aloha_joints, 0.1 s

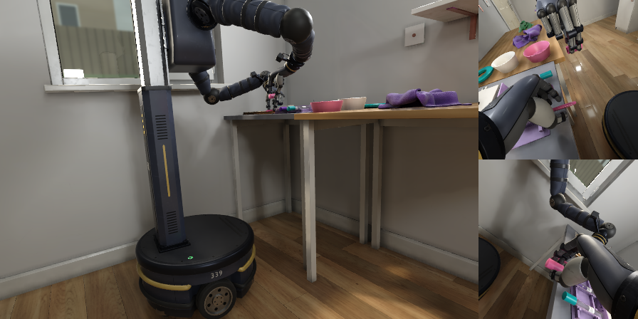R joints 47 54 -65 111 114 -55 -66, 389 -93 870, -6 33 -94, -18 93 33, 15, tips 15 30 125, 24 59 126, 6 60 125, -10 43 56, -22 42 51. L joints 28 14 -28 89 69 -90 -36, 453 27 808, -32 -15 -94, -21 97 -9, 12, tips 15 -28 124, 15 -65 126, 7 -44 73, -10 -40 66, -21 -39 59. Torso joints 672. Base. Camera -304 -1181 807, 41 89 -17, 90 -43 -6
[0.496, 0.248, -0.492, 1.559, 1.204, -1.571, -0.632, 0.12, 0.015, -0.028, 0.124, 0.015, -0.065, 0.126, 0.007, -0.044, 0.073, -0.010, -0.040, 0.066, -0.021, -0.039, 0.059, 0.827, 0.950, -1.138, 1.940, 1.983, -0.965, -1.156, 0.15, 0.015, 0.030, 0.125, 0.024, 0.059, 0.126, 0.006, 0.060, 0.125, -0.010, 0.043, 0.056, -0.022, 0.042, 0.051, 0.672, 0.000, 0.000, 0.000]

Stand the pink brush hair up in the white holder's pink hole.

[0.530, 0.239, -0.492, 1.503, 1.220, -1.576, -0.673, 0.12, 0.015, -0.028, 0.124, 0.015, -0.065, 0.126, 0.006, -0.044, 0.074, -0.010, -0.041, 0.066, -0.021, -0.039, 0.059, 0.827, 0.951, -1.138, 1.942, 1.982, -0.964, -1.155, 0.00, 0.017, 0.043, 0.121, 0.022, 0.050, 0.123, 0.005, 0.056, 0.124, -0.011, 0.044, 0.055, -0.021, 0.041, 0.051, 0.672, 0.000, 0.000, 0.000]
